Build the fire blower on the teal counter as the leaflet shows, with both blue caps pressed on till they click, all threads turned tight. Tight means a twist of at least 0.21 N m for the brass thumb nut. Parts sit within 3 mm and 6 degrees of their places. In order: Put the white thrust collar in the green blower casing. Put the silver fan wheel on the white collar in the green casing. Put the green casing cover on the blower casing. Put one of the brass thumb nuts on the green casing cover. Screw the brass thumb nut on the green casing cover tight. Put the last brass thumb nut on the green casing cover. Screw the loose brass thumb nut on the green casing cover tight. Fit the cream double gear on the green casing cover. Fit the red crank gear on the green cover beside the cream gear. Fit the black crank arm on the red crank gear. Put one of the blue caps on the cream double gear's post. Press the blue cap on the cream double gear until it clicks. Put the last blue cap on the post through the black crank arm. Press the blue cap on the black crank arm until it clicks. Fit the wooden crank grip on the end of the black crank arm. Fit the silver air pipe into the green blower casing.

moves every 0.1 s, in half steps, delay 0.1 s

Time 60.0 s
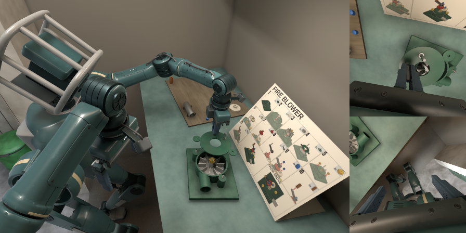C542 R467613325500600500460500409110e432590266 L541653392500600501504501400008e490609446

L503516445497552499500
L502530474500524500500
L501528493500506500500
L500514500
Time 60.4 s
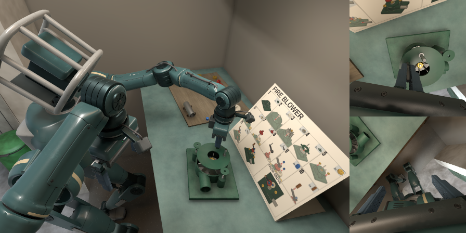C542 R467613325500600500460500409110e432590266 L541655379500600500466500406008e491612434

hold
L500498500498500501500
L500498500
hold
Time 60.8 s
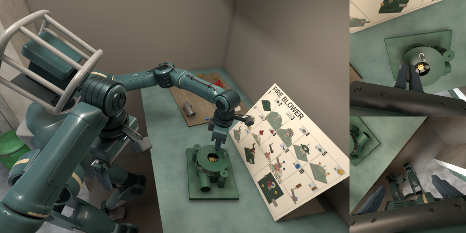C542 R467613325500600500460500409110e432590266 L541658379500600500465500406008e491613434

L498500501
L496504500498498501500
L496506500
hold
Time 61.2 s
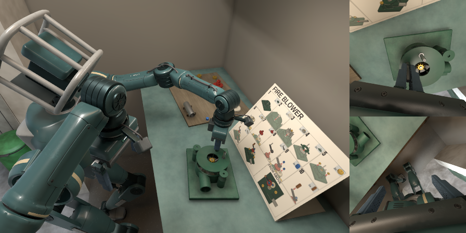C542 R467613325500600500460500409110e432590266 L541659379500600499466499406008e492613435

L500504500
L500506500
L500510500
L500510500
